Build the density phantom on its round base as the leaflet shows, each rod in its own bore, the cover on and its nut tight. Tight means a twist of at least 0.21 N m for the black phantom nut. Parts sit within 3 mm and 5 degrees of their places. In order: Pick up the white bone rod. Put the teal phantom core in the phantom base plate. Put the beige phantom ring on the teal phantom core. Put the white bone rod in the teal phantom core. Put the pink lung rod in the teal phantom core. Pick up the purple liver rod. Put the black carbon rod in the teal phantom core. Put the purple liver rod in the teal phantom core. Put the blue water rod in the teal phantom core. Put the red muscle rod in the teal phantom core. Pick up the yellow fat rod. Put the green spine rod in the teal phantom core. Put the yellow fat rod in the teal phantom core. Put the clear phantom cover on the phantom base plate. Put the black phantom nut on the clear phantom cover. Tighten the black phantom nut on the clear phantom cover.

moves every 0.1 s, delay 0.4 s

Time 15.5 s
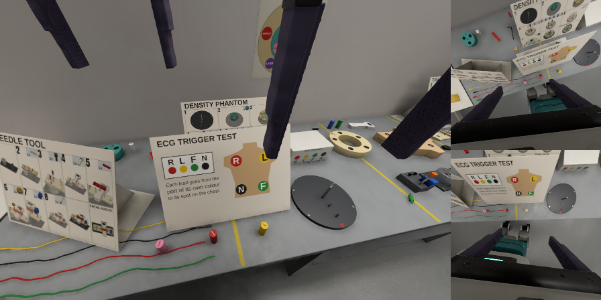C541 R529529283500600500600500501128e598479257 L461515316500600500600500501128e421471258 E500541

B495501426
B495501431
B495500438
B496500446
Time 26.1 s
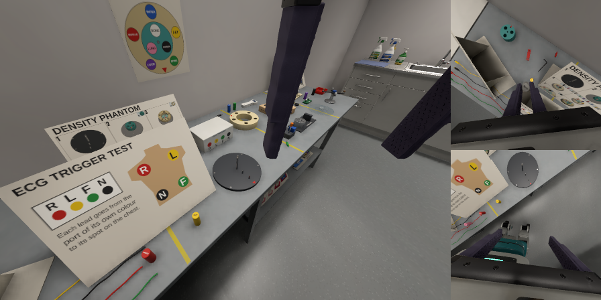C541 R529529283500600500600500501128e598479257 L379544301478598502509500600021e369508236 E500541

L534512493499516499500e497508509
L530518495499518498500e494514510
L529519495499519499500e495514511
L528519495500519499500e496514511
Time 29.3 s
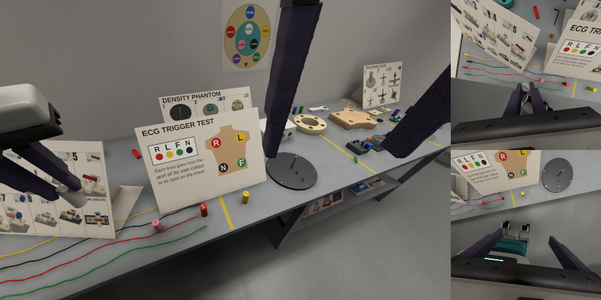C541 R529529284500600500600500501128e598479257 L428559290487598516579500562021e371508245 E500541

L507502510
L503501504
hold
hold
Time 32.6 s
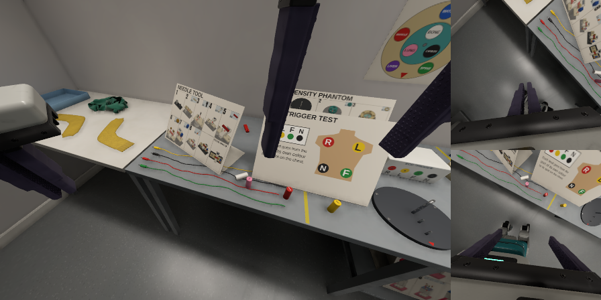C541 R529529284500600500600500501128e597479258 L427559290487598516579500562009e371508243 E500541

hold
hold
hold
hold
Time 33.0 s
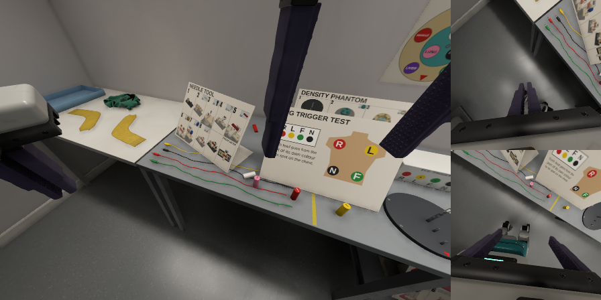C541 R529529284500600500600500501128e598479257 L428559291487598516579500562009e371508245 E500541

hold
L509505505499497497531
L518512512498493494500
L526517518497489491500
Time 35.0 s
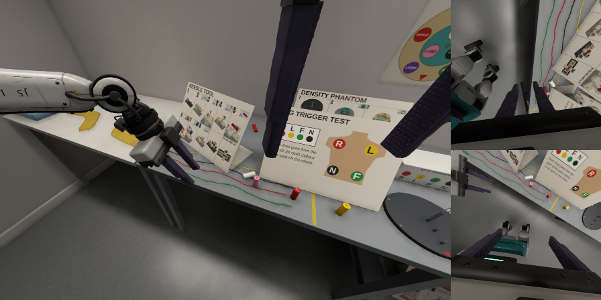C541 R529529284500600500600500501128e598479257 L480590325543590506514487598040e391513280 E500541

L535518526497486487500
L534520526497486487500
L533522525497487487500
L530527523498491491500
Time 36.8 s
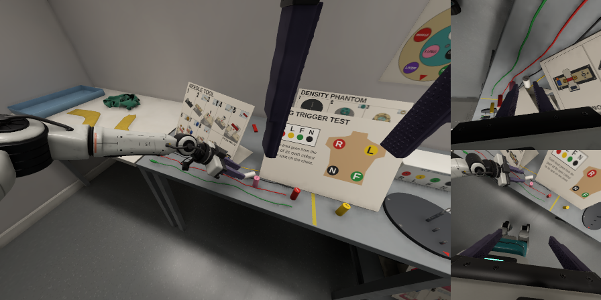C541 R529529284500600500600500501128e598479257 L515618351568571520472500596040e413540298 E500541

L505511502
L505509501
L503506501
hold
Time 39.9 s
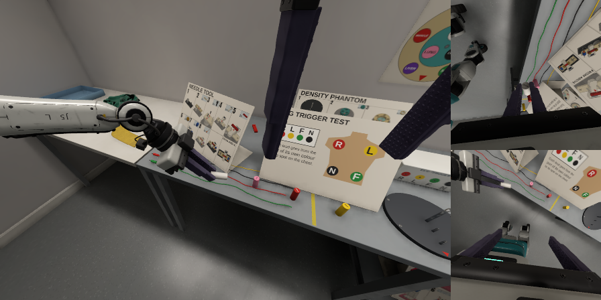C541 R529529284500600500600500501128e598479257 L486595327554584505508488599021e390520282 E500541

L468495480503516511500
L468495481503516510500
L468495481504516510500e490495485
L467495481504515510500e491493484
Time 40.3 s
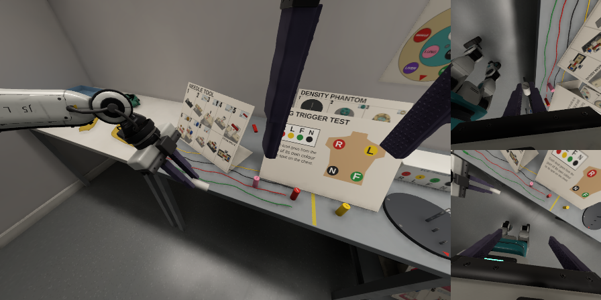C541 R529529284500600500600500501128e598479257 L472592318542591499532486594021e384517276 E500541

L467495481503515510500
L468494481503516510500
L468494482503516511500
L468494482503515511500
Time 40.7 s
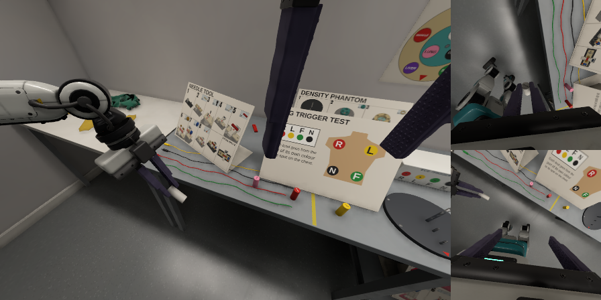C541 R529529284500600500600500501128e598479257 L459590309527596497555487583021e380515268 E500541

L469495482503514510500
L472495484503514509500
L478495488502511507500
L485497492501507505500e497499491
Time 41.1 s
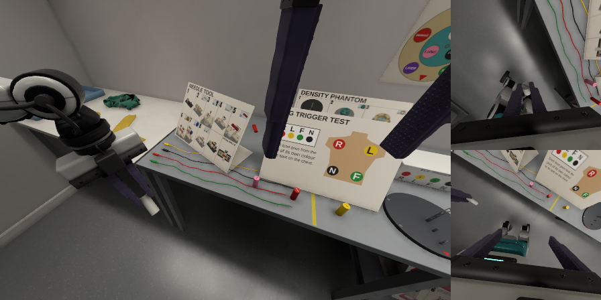C541 R529529284500600500600500501128e598479257 L445587301512599497574493567021e375515261 E500541

L493499496500503503500
L498500499
hold
hold
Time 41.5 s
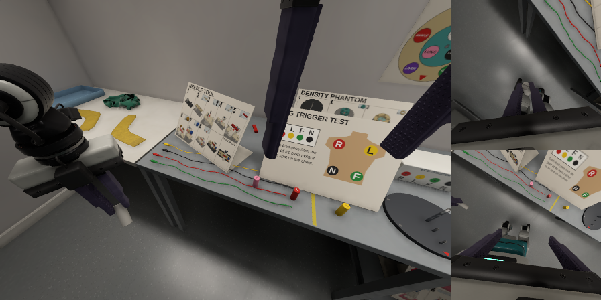C541 R529529284500600500600500501128e598479257 L435585296501600500584499554021e371517255 E500541

hold
B503500505
B507500514
B512500524
L499500501 B517501534
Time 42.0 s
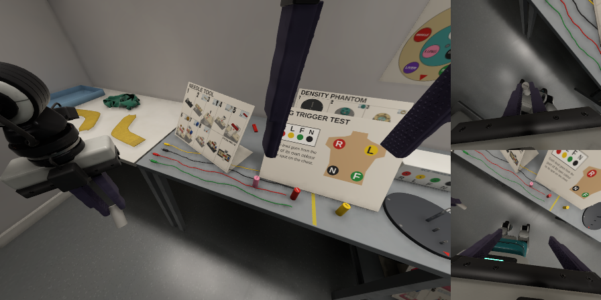C541 R529529284500600500600500501128e598479257 L434585296500600500584500553021e371516255 E500541

L499500500 B522501543
R499500501 B527501552
B530501559
B533502565
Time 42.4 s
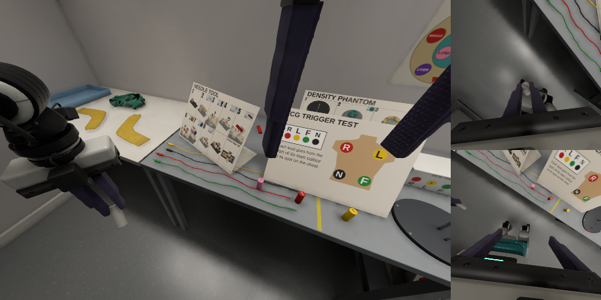C541 R529529284500600500600500501128e597479260 L434585296500600500584500554021e371516254 E500541

R499500500 B536503570
L499500499 B538503575
B540503578
B540503580
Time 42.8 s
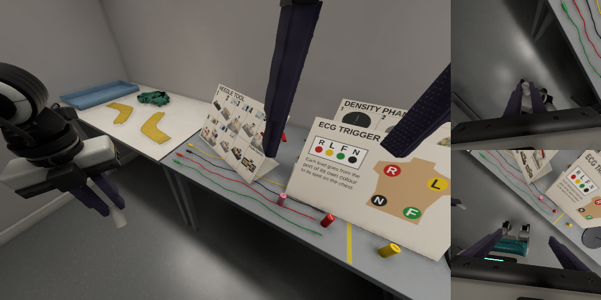C541 R529529284500600500600500501128e596479262 L434585295500600500584500554021e370516253 E500541

B540503581
B540503580
B539503577
B537502573
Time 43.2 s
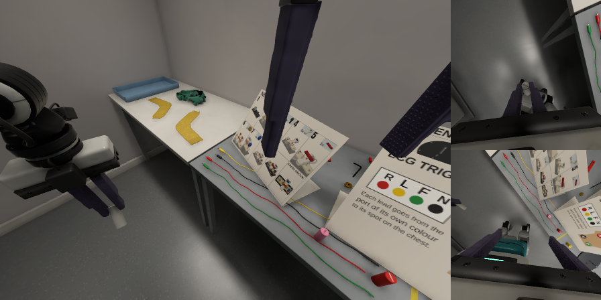C541 R529529284500600500600500501128e596479263 L434585295500600500584500554021e370516252 E500541

L500500500 B535502569
B532502564
B529502557
B525501548
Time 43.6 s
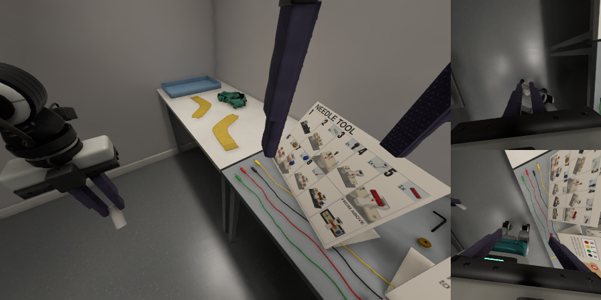C541 R529529284500600500600500501128e596478262 L434585295500600500584500554021e370516252 E500541

B520500540
B515500531
B511500521
L501500500 B506500511
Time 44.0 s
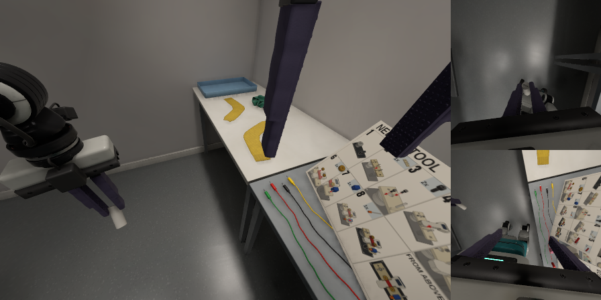C541 R529529284500600500600500501128e597478260 L434585295500600500584500554021e371516253 E500541

R501500500
L501499500
hold
hold
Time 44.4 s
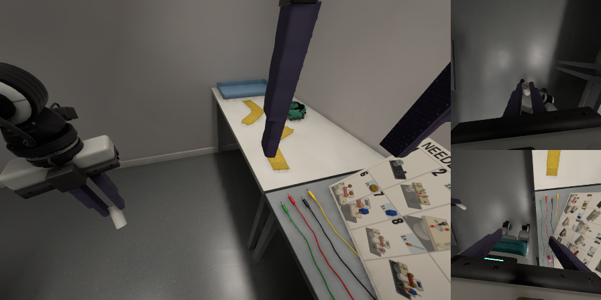C541 R529529284500600500600500501128e597479258 L434585295500600500584500554021e371516254 E500541

hold
R511501503500505500500
R522502505500510500500
R532504507500515500500
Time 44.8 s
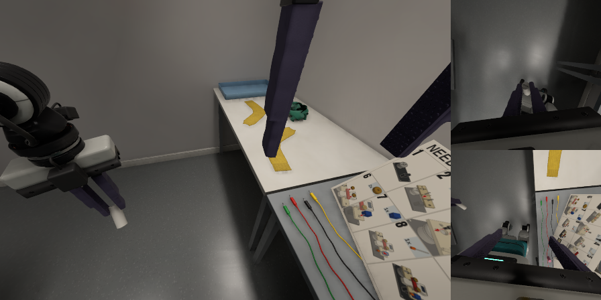C541 R529529284500600500600500501128e597479258 L434585296500600500584500554021e371516255 E500541

R538504509500518500500e524512487
R541504511500519500500e524513485
R541504510500519500500e523514487
R540505510500519499500e521515489
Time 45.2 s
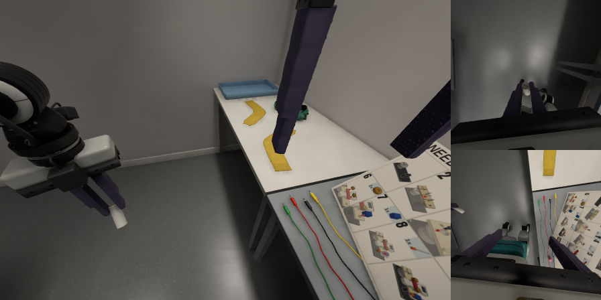C541 R535530285500600500600500490128e604482255 L434585296500600500584500554021e371516255 E500541

R541505510500519499500e519516489
R541504510500519499500e518516490
R541504510500519499500e516516490
R540504510500519499500e515517493
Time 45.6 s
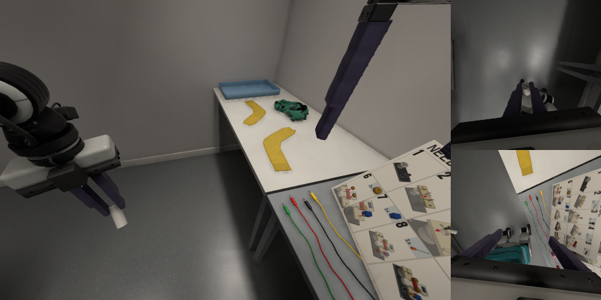C541 R553532290499600500593501462128e614488250 L434585296500600500584500554021e371516255 E500541

R540504511500519499500e515521497
R542505511500519499500
R544506511500519500500
R545507511501518499500e510511489
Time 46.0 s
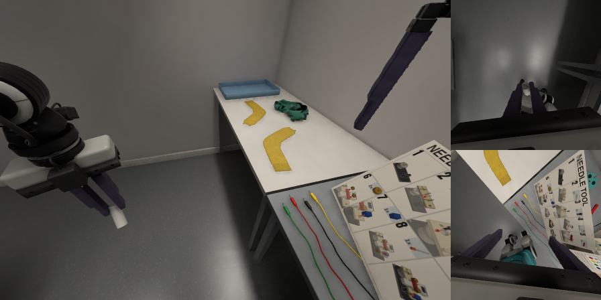C541 R571534294499600500578500437128e622496246 L434585295500600500584500554021e371516255 E500541

R546509511500518499500e507506487
R547511511500517499500e507509488
R550514511500514499500e507512492
R552516511501512499500e507514495
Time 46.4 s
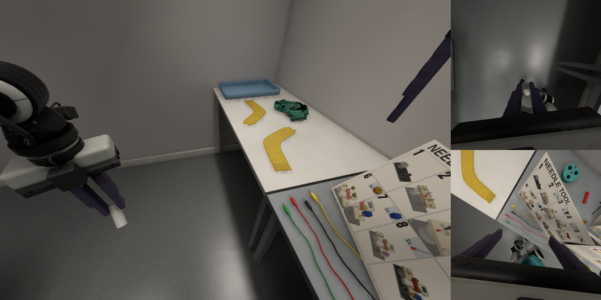C541 R589536299499600499557500418128e627504243 L434585296500600500584500554021e371516255 E500541

R553518511501512499500
R552518512500511499500
R552518512500511499500e505515507
R552518511500511498500e504517509
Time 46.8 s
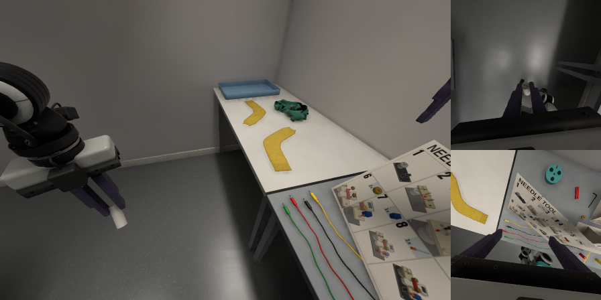C541 R611541304499600499536500407128e630509239 L434585295500600500584500554021e371516254 E500541

R552518511501511498500e502513510
R551519511501511499500e500508512
R550520510501511499500e498502513
R545528503501507498500
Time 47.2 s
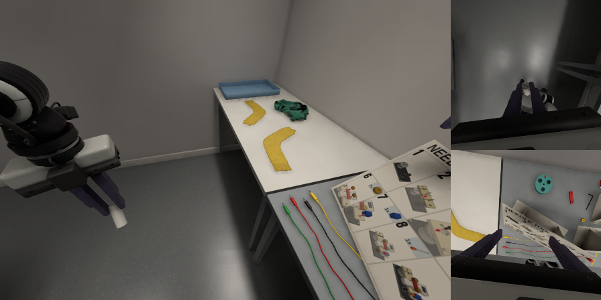C541 R633550309499600499518500402128e632516242 L434585296500600500584500554021e371516255 E500541

R538537495501503498500
R534542490
R532543488
R531544487
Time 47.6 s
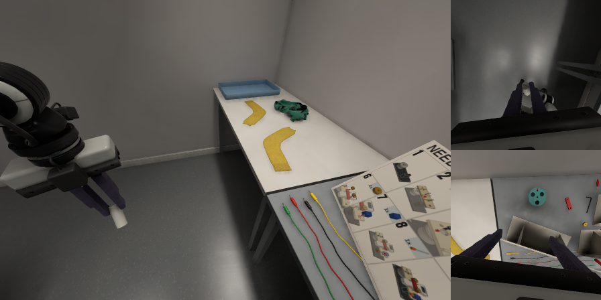C541 R655559312499600500502500400128e632518246 L434585296500600500584500554021e371516255 E500541

R530544487
R530544487
R529545487500500500500
R524546489e501516505
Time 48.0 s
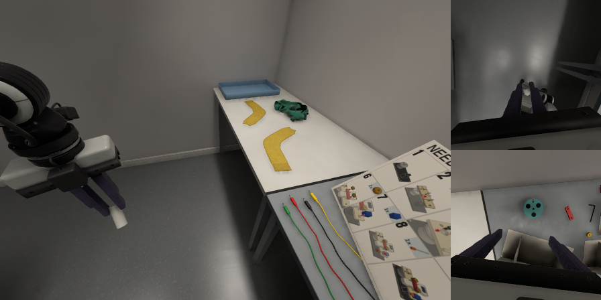C541 R670577308500600500501500400128e635527243 L434585296500600500584500554021e371516255 E500541

R517545493
R510537496
R503524500
R500512500
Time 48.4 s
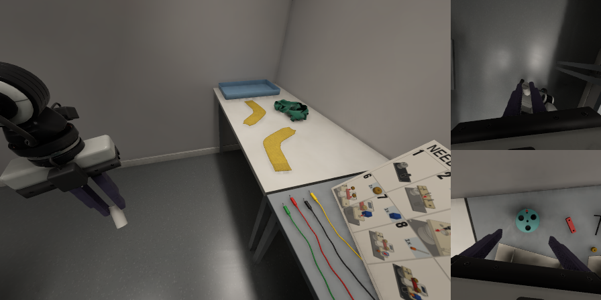C541 R682597302499600500501500400128e635532244 L434585296500600500584500554021e371516255 E500541

hold
hold
hold
hold
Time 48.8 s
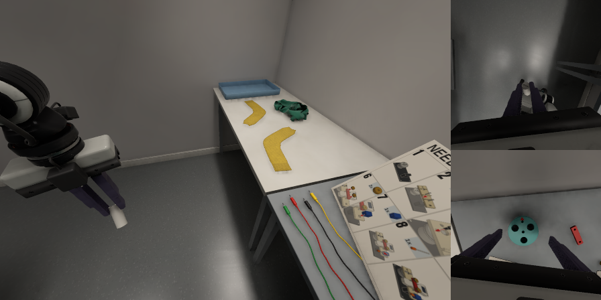C541 R686611300500600500501500400128e635536245 L434585296500600500584500554021e371516255 E500541

R500510504
R500520507
R500523506
R500520503
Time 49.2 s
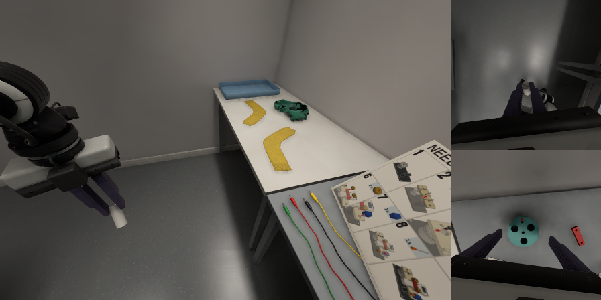C541 R686611300500600500501500400128e635536245 L434585296500600500584500554021e371516255 E500541

R500518501
R500516500
R500510500
hold
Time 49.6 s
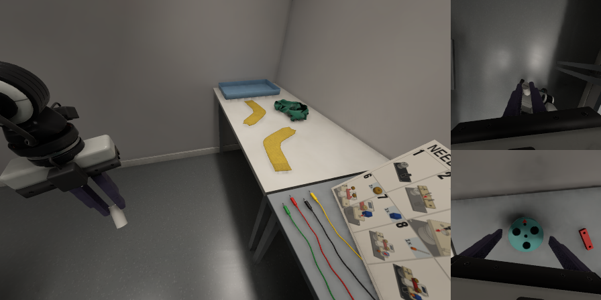C541 R686620302500600500501500400128e634538250 L434585295500600500584500554021e371516254 E500541

hold
hold
hold
R500500500500500500460
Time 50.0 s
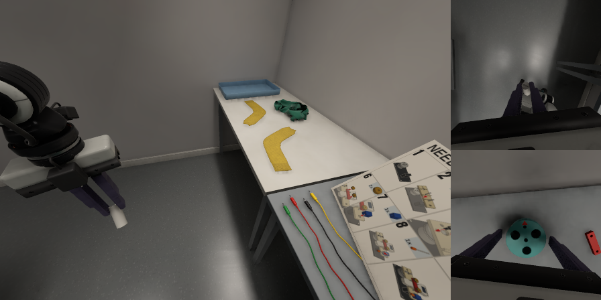C541 R686624303500600500501500400128e634540251 L434585296500600500584500554021e371516255 E500541

R500500500500500500460
R500500500500500500460
R500500500500500500464
hold
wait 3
